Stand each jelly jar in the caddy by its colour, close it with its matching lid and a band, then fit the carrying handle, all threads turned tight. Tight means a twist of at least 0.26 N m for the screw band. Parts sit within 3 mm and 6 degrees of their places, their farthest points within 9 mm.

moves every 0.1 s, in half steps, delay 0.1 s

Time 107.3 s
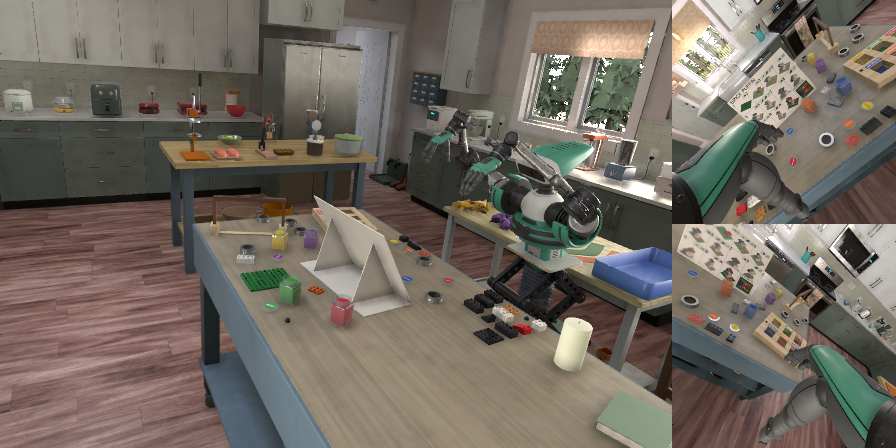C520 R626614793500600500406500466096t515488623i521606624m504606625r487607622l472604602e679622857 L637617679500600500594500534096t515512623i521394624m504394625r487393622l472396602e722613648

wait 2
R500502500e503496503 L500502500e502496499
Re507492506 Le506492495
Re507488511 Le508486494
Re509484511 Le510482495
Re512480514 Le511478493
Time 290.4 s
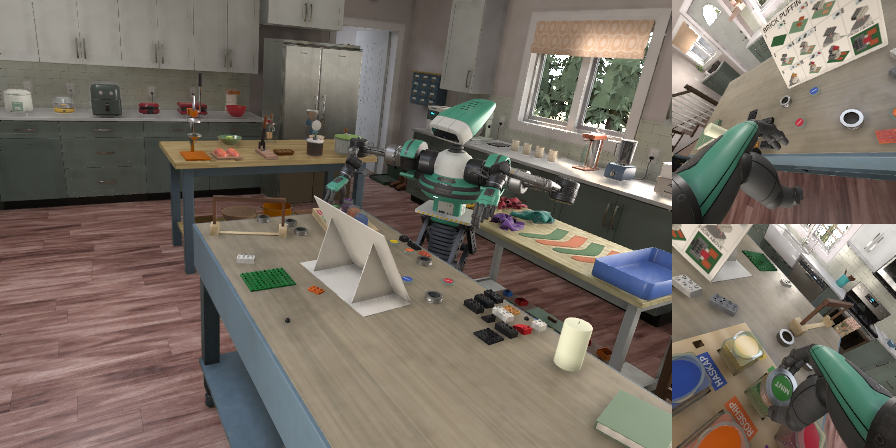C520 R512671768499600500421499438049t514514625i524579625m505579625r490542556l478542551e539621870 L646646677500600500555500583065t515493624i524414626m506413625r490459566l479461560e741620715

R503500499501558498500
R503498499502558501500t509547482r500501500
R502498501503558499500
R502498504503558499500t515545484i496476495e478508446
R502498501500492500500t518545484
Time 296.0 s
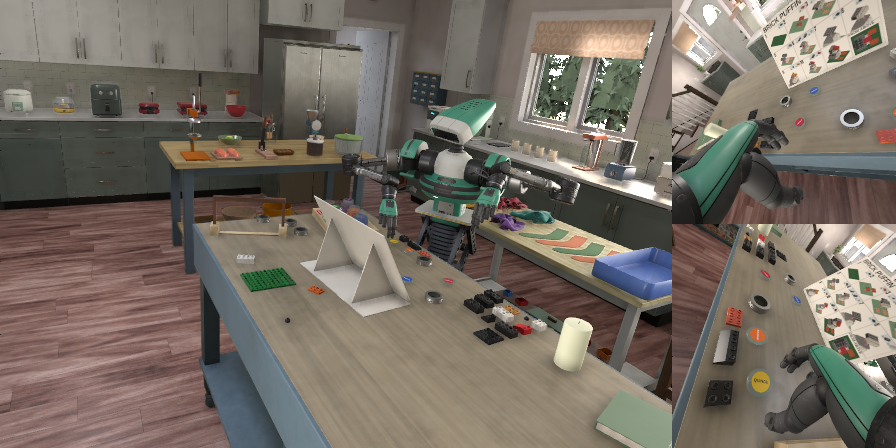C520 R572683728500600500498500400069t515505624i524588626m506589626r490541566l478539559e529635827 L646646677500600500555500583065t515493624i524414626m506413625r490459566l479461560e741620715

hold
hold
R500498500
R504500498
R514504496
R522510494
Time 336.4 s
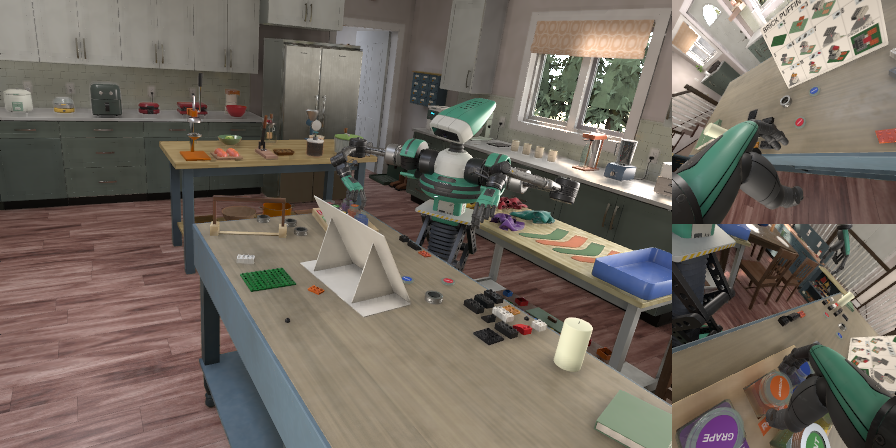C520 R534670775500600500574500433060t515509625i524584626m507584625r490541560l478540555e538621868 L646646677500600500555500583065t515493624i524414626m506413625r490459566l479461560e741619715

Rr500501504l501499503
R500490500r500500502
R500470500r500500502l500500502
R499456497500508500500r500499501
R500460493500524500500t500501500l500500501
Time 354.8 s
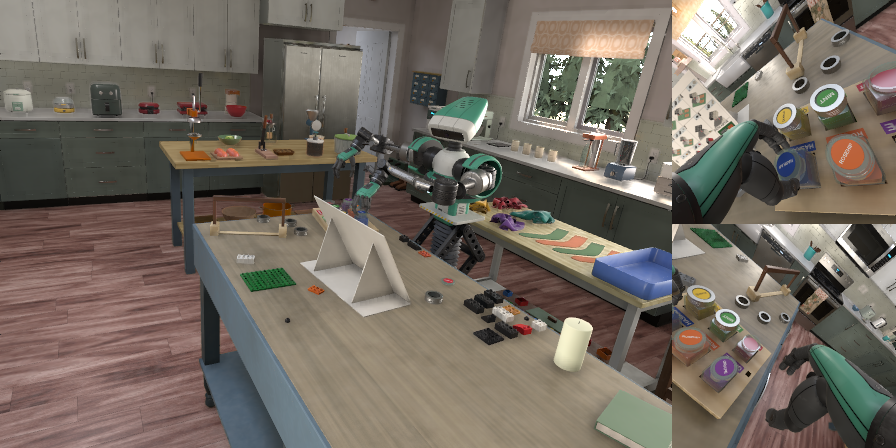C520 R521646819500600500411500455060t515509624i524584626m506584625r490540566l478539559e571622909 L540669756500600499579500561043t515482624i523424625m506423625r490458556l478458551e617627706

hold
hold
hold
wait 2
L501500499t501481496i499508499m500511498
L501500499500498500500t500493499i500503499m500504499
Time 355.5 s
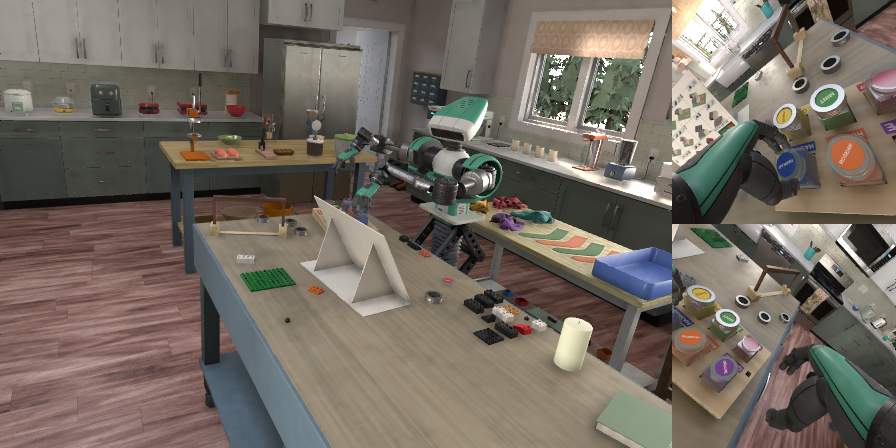C520 R521646819500600500411500455060t515509624i524584626m506584625r490540566l478539559e571622909 L540669756501600499579500561043t515482624i525424625m506423625r490457556l478458551e616627706

Lt500501500i500499500m500499500
Lt500501500i500499500
Lt500502500i500498500m500498500
Lt500502500i500498500m500498500
Lt500506500i500494500m500495500r500501501l500501501
Lt500507500i499494500m500494500r500502504l501503503
Lt500505500m500497500r500501503l500501504
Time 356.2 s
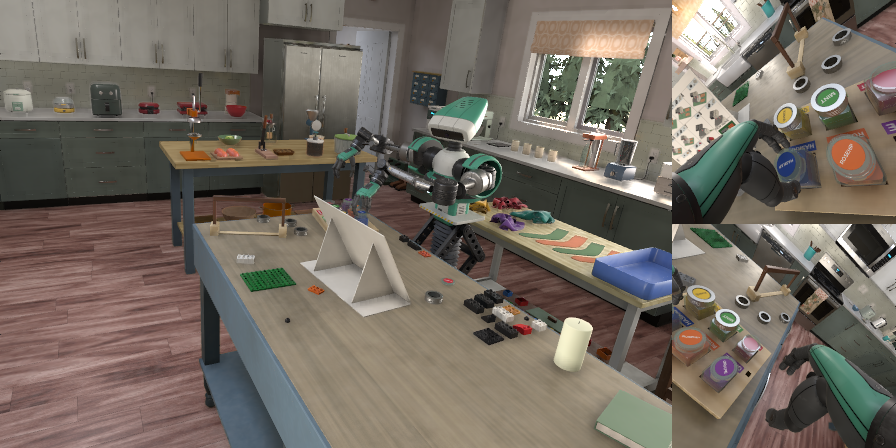C520 R521646819500600500411500455060t515509624i524584626m506584625r490540566l478539559e571622909 L541670755501600499579500562052t515486624i525420625m506419625r490457556l478459551e616627706

Lt500502500r500501507l501501503
Ll501500505
hold
Lr500500502l500500504
L503500500r500500502l500500502
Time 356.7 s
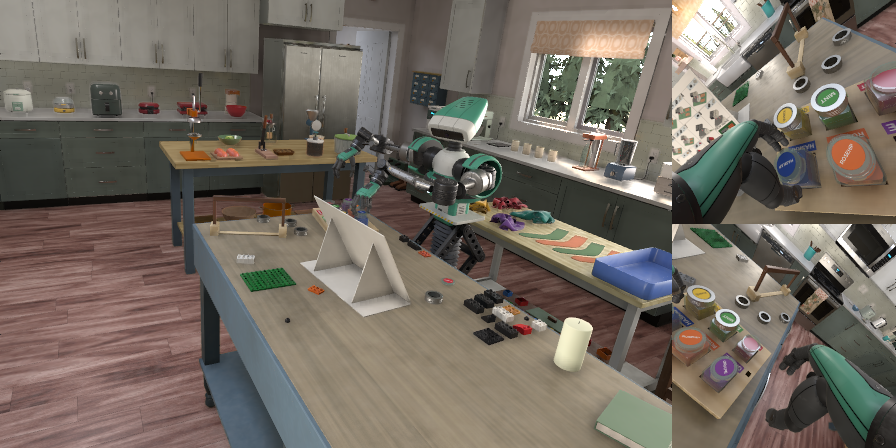C520 R521646819500600500411500455060t515509624i524584626m506584625r490540566l478539559e571622909 L541670755501600499579500562060t515491624i524416625m506416625r490459564l479461557e616627706

hold
hold
L500488497t500505500i500494500m500494500
L500466494t500508500i500492500m500492500
L510456470500498500500t500507500
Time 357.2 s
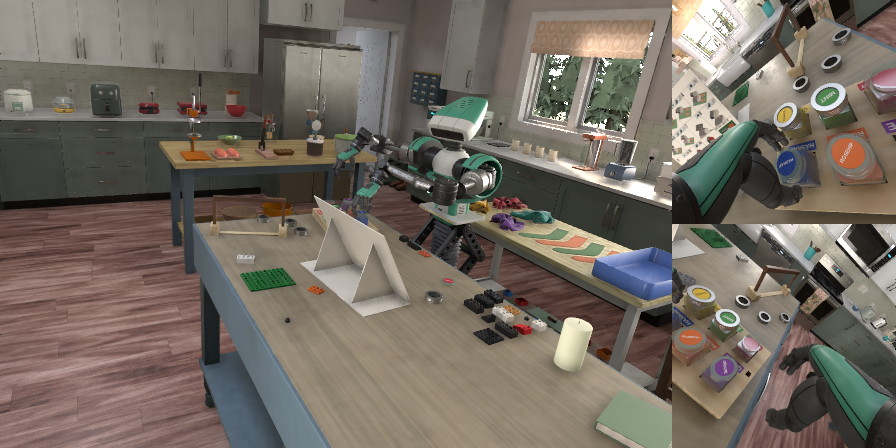C520 R521646819500600500411500455060t515509624i524584626m506584625r490540566l478539559e571622909 L541669755501600499579500562062t515492624i524414625m506415625r490459566l478461559e617627706

L524464432500492500500
L535480402500488500500
L540488389501488501500e576494440
L541492387503488500500e580494445
L541492387501488499500e581494452
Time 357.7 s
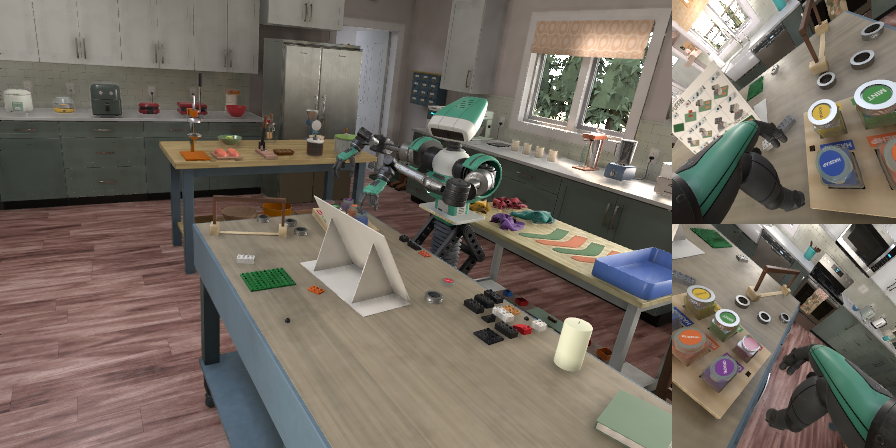C520 R521646819500600500411500455060t515509624i524584626m506584625r490540566l478539559e571622909 L548661735500600499574501567076t515499624i524408625m506408625r490459566l478461559e632624693

L540492389499488499500
L538492390500488500500
L540494389500488500500
L540494389500488500500
L540494389500488500500
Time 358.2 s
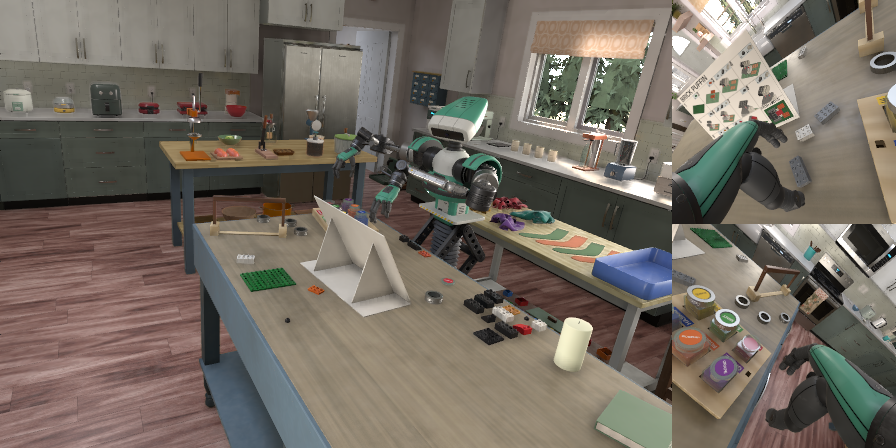C520 R521646819500600499411500455060t515509624i524584626m506584625r490540566l478539559e571622909 L558660706500600500566500575076t515499624i524408625m506408625r490459566l478461559e652624685

L540496389500488500500e568492487
L540496389500488500500e561490491
L540496389500488500500
L540500389500488500500
L539500387499488501500
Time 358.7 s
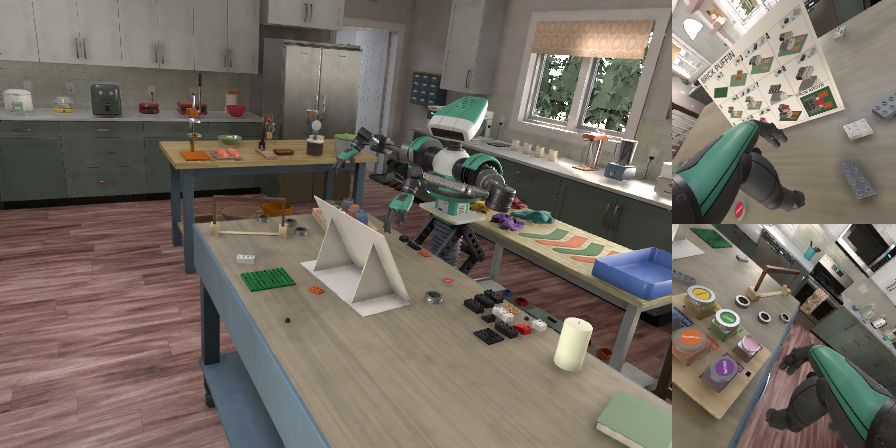C520 R521646819500600500411500455060t515509624i524584626m506584625r490540566l478539559e571622909 L567659680500600500559500581076t515499624i524408625m506408625r490459566l478461559e665623683

L539502387499488501500
L540508389500488500500
L540514392500488500500
L540522392497486500500
L538532393497486500500
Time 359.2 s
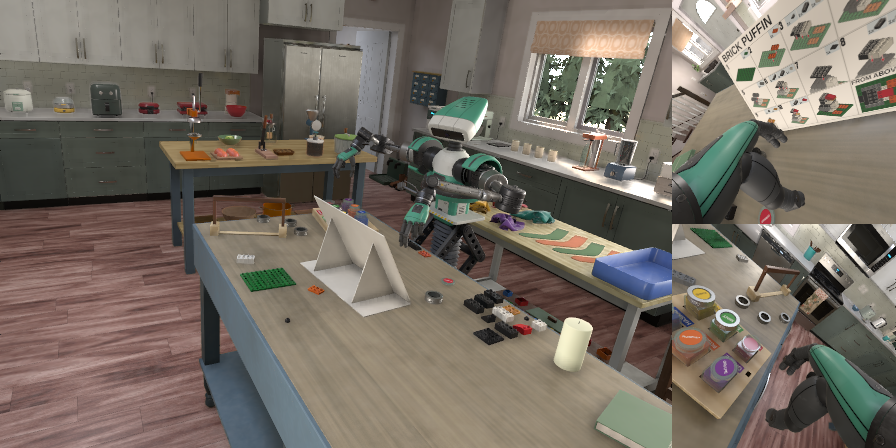C520 R521646819500600500411500455060t515509624i524584626m506584625r490540566l478539559e571622909 L578661649500600501549499587076t515499624i524408625m506408625r490459566l478461559e675624683

L538540396499488501500e508500500
L537544397500488500500
L537542397499488501500
L534546400499488501500
L535548402499488501500
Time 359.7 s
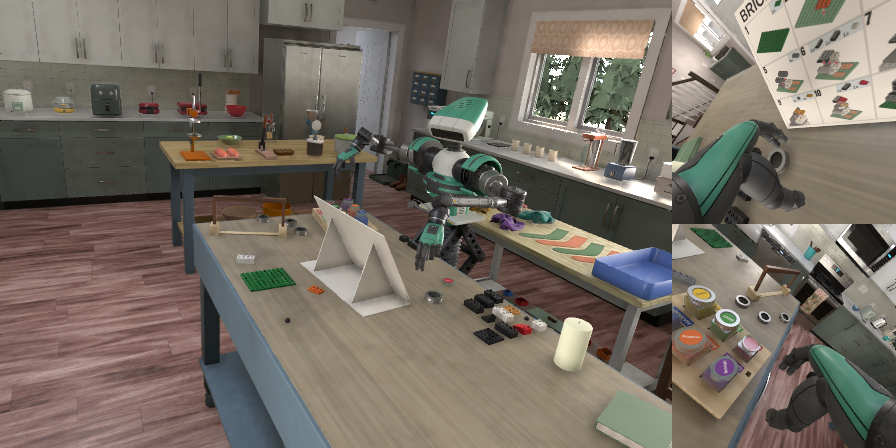C520 R521646819500600500411500455060t515509624i524584626m506584625r490540566l478539559e571622909 L587671622500600501539500592076t515499624i524408625m506408625r490459566l478461559e673625683

L528546417497490500500
L521540441497494500500
L509530469
L503514489
hold
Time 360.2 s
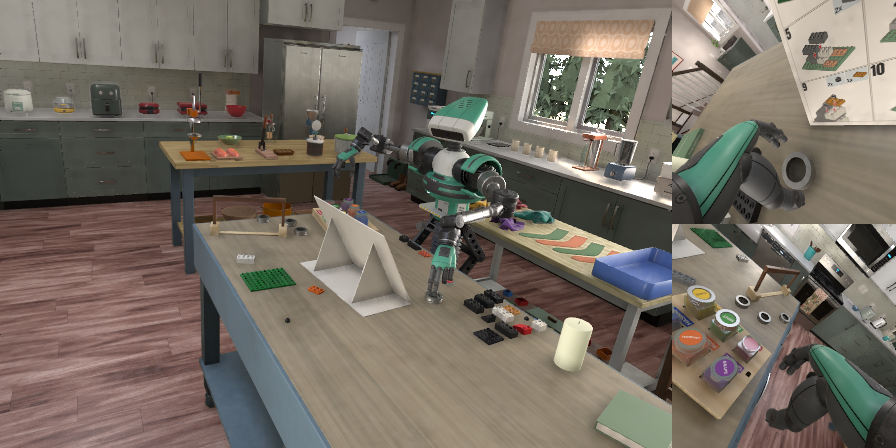C520 R521646819500600500411500455060t515509624i524584626m506584625r490540566l478539559e571622909 L593681606500600500534500594076t515499624i524408625m506408625r490459566l478461559e668628683

L500498500500498500500
hold
hold
L499500501
L500506503
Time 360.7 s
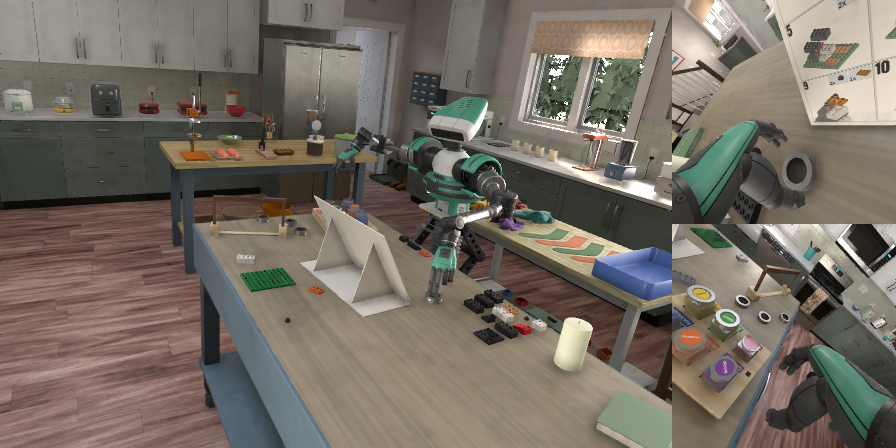C520 R521646819500600500411500455060t515509624i524584626m506584625r490540566l478539559e571622909 L593682606500600500533500594076t515499624i524408625m506408625r490459566l478461559e667628683

L503516506
L503528506
L501534504
L500532503t500494500i500506500m500506500
L500522500t500489500i500511500m500511500
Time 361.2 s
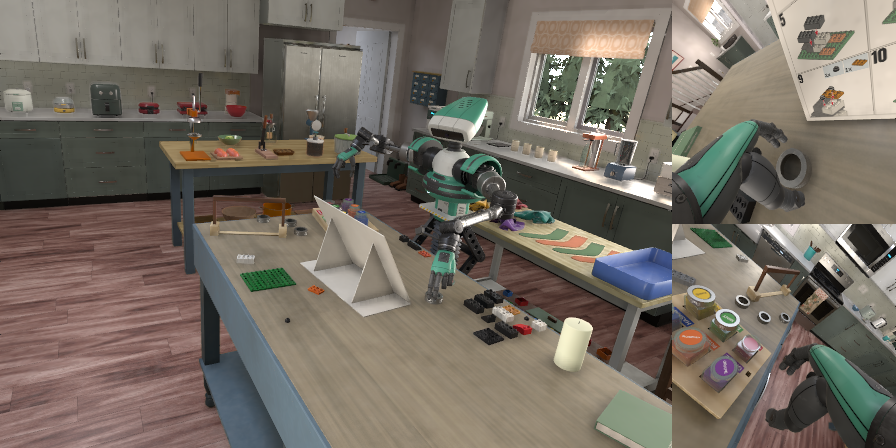C520 R521646819500600500411500455060t515509624i524584626m506584625r490540566l478539559e571622909 L593687607500600500533500594076t515499624i524408625m506408625r490459566l478461559e668630683

L500512500t500488500i500512500m500512500
Lt500499500i500501500m500502500
Lt500493500i500503500m500503500r500500499
Lt501482498i499508499m500508498r500500497l501500498
Lt502471495i499515498m500514497
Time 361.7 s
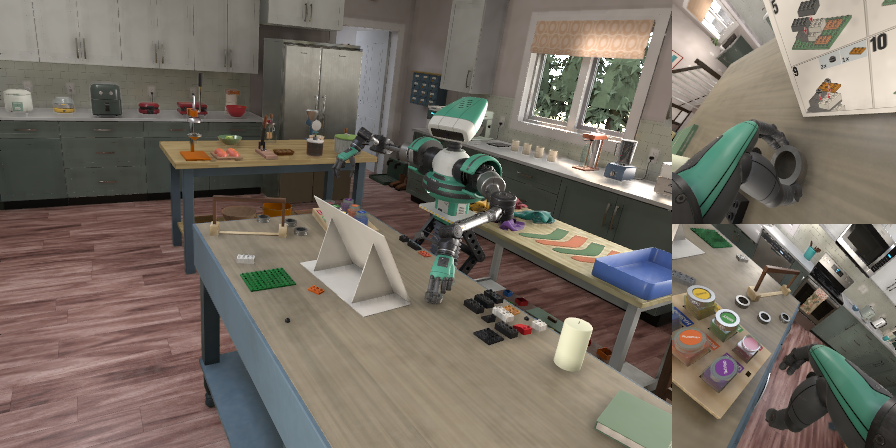C520 R521646819500600500411500455060t515509624i524584626m506584625r490540566l478539559e571622909 L593690607500600500533500594057t515489625i524417625m506418625r490459566l478461559e668631683

Lt502473494m500514496r500500497l501500497
Lt502471494i499516498m500516497r500500497
Li498516498l501500497
Lr500500497
R498498510500502500500 L499488504t501472494i498515498l500500498
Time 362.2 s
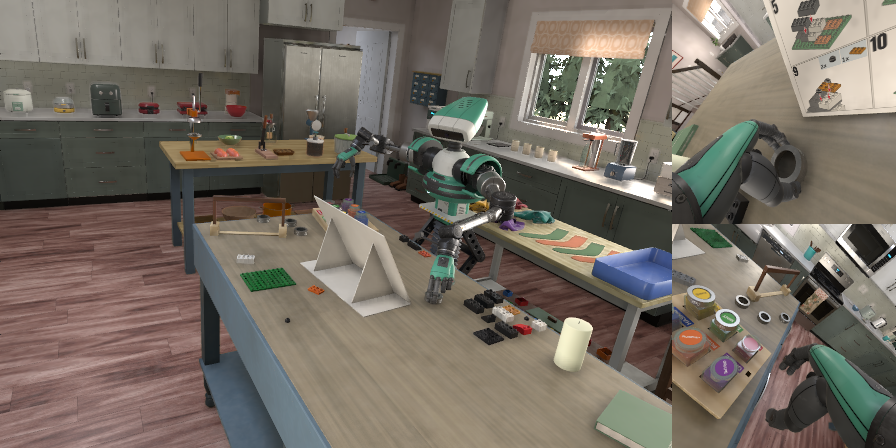C520 R521646819500600500411500455060t515509624i524584626m506584625r490540566l478539559e571622909 L593690607500600500533500594051t515486625i524420625m506420625r490460561l479461555e668631683

R495496530500508500500 L496468513t501474494i498513498m500514496r500499497l500500498
R491494556500514500500 L488452537t501476495i499512498m500513497l500499498
R487492582500520500500 L478446569500502500500t501477496m500512498r500499498
R486496597500522500500 L467446593t501478496i499511498r500499498l500499499e531480500
R484500602500524500500 L464448601i498510499l500499499e518480499
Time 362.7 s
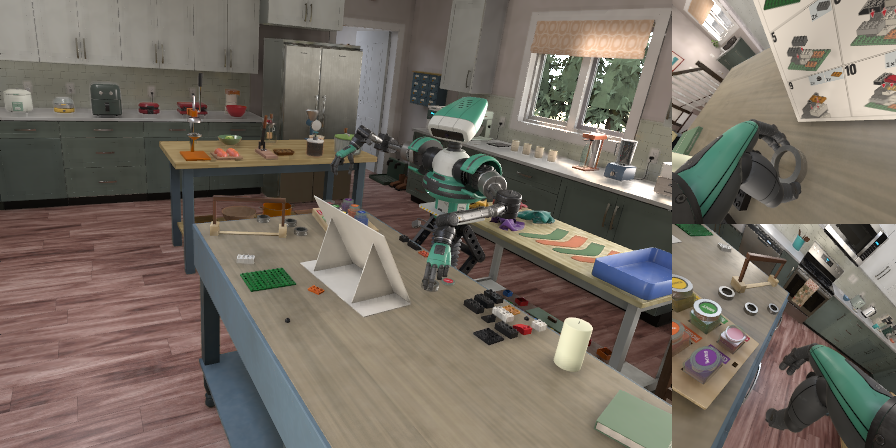C520 R519645832500600500406500466060t515509624i524584626m506584625r490540566l478539559e577621914 L590681616500600500534500594051t515486624i524421625m506420625r490459558l479460552e672628683

R483504589500522500500 L463450603t501479496m500511497e511484500
R488506568501518499500 L463454603t501479497r499499499l500499499e506488500
R492504541501512499500 L462452601501502499500t501478496i499512499m501512497
R497504520 L462452601t501475496i499513499m501513497
L462450604t501473495i499513498
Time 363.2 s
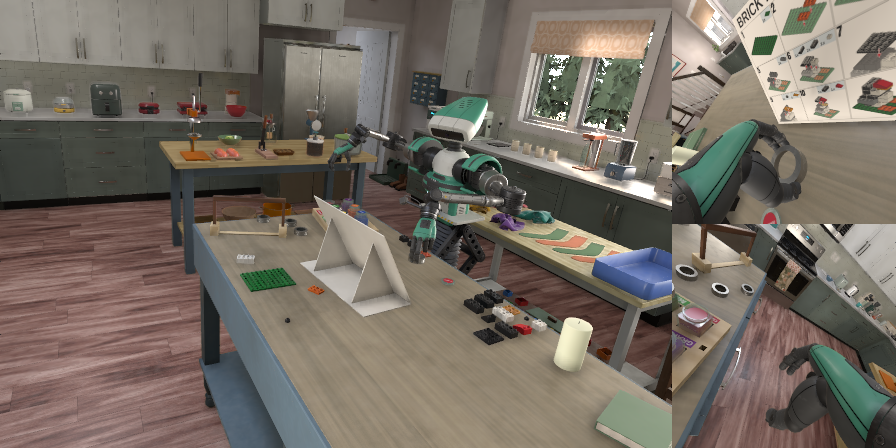C520 R516646850500600500402500480060t515509624i524584626m506584625r490540566l478539559e590618922 L581668642500600499535501594051t515487624i524421625m506420625r490458556l478459551e674624683

R500500500 L463454606503502500500
L460456605t501474495
L460464608501502499500t502475495i498512498
L459476610e445492503
L460488611e442492506
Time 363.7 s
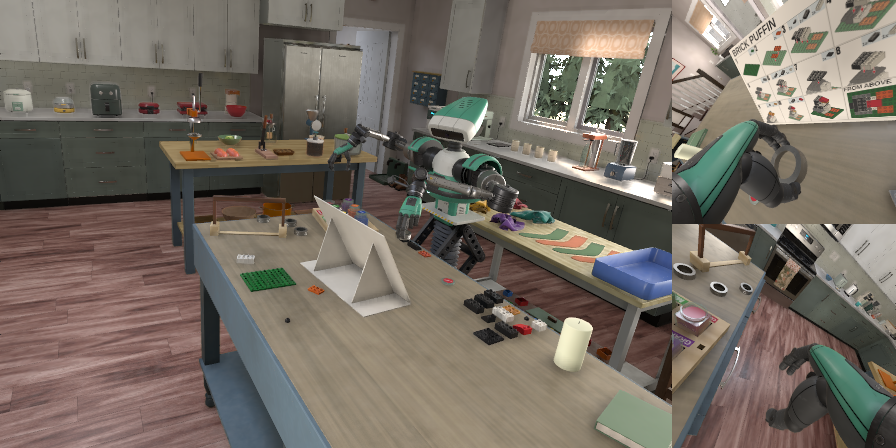C520 R516646850500600500402500480060t515509624i524584626m506584625r490540566l478539559e590618922 L571657669499600500535501593051t515487624i524421625m506420625r490457556l478458551e666623683

L460496611t502476496i498511499m500512497e436496509
L460500611501502499500e432500513
L460502611e428502517
L459498613500502500500e425500523
L460504611e422502528
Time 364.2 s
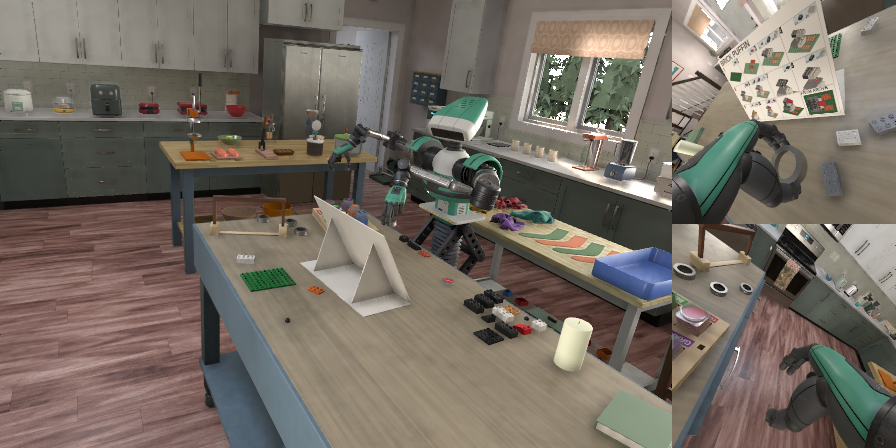C520 R516646850500600500402500480060t515509624i524584626m506584625r490540566l478539559e590618922 L560657701500600500536500593051t515487624i524421626m506420625r490457556l478458551e646622687

L460502611e422490534
L460504611e420470541
L460506611500502500500e426448547
L460508611e424444557
Re500502500 L460506611e430440565
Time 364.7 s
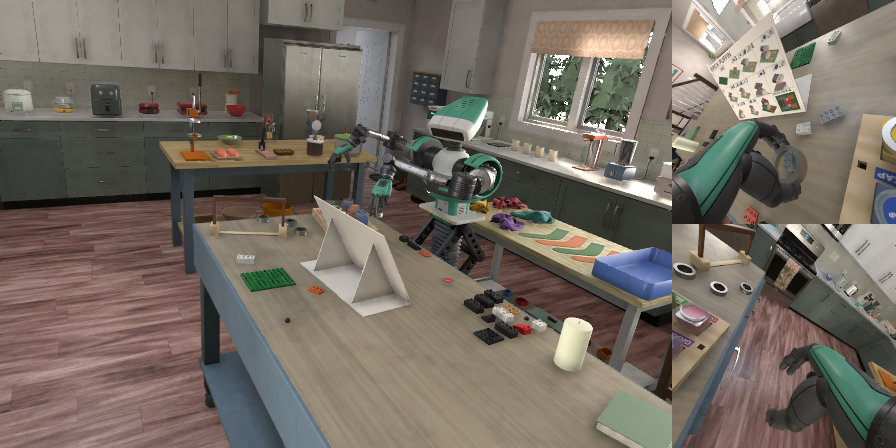C520 R516646850500600500402500480060t515509624i524584626m506584625r490540566l478539559e590618922 L551658727500600500537500593051t515487624i524421626m506420625r490457556l478458551e629617695

L462510610e430460571
L460504605501502501500e437462578
L469518591e449476569
L478520566e461492555
L487518538e480504528
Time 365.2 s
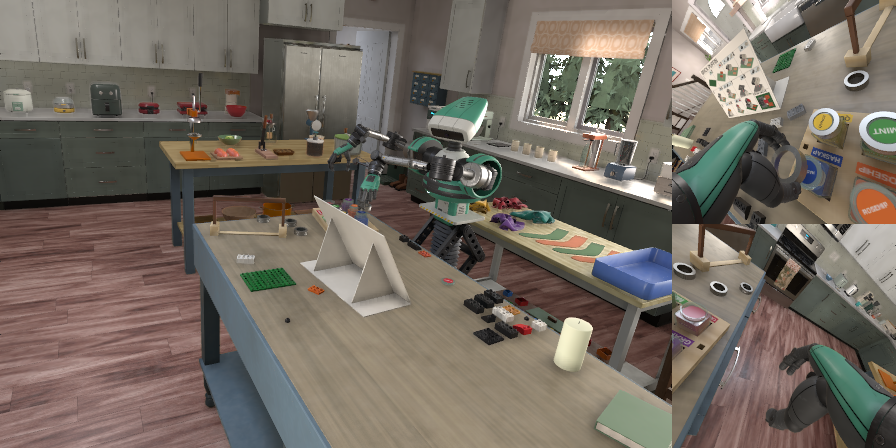C520 R516646850500600500402500480060t515509624i524584626m506584625r490540566l478539559e590618922 L542661753500600500538500592051t515487624i524421626m506420625r490457556l478458551e612606714

hold
hold
hold
hold
L500502500
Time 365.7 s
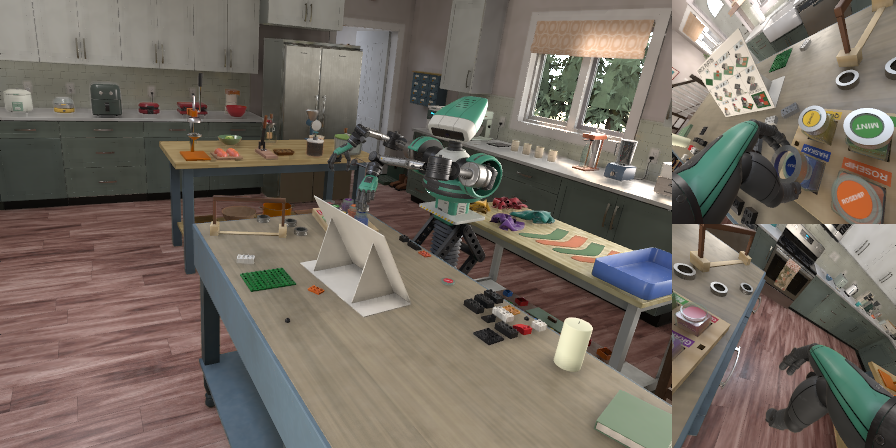C520 R516646850500600500402500480060t515509624i524584626m506584625r490540566l478539559e590617922 L541663756500600500539500592051t515487624i524421626m506420625r490457556l478458551e610607717

L500504497499500501500
L500508494
L500508494
L500510497
L500510500
